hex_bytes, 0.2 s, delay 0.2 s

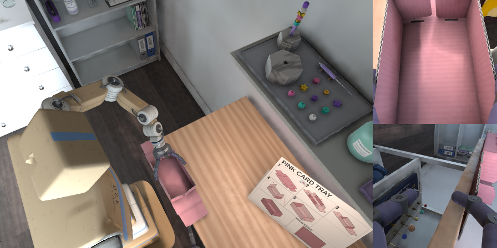R 55 1336 132, -23 39 89, -20 -91 35, 43, tips 0 -30 146, 0 29 146. L -44 1243 399, 34 74 -58, -86 0 -51, 126, tips 0 80 144, 0 -78 145. Base. Camera 2058, 2 88 47, 100 -3 0

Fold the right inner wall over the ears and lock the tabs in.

7DD9787C382E88C7F8A60800800800800810805800800800800800800000800800800800800800800800800
